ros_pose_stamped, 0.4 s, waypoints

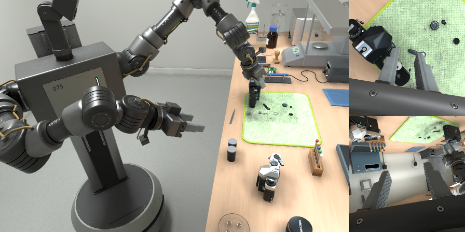R 549 248 249, 3 86 -51, -100 3 -1, 52. L 346 735 117, 9 48 -87, 99 -16 2, 26. Camera 1049 -57 704, -73 35 -59, 50 86 -10
right_pose: {position: {x: 0.5492, y: 0.2482, z: 0.2488}, orientation: {x: -0.608, y: 0.622, z: 0.341, w: 0.356}}
right_gripper: {position: 0.0523}
left_pose: {position: {x: 0.3460, y: 0.7352, z: 0.1171}, orientation: {x: -0.737, y: -0.628, z: -0.196, w: 0.155}}
left_gripper: {position: 0.0258}

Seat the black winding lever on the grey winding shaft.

right_pose: {position: {x: 0.5495, y: 0.2484, z: 0.2485}, orientation: {x: -0.610, y: 0.620, z: 0.341, w: 0.357}}
left_pose: {position: {x: 0.3684, y: 0.7409, z: 0.1025}, orientation: {x: -0.587, y: -0.785, z: -0.135, w: 0.148}}
left_gripper: {position: 0.0262}
